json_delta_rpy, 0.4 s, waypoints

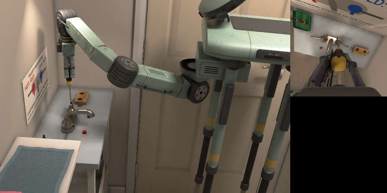R 771 -18 242, 0 0 -100, 35 -94 0, 31. Camera 331 1394 954, 6 -87 -49, -99 -10 6

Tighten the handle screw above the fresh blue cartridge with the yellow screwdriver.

{"arm": {"position": {"x": -1.3, "y": 2.7, "z": 0.4}, "rotation": {"roll": -0.4, "pitch": -0.1, "yaw": 53.0}, "grip": 0.18}}
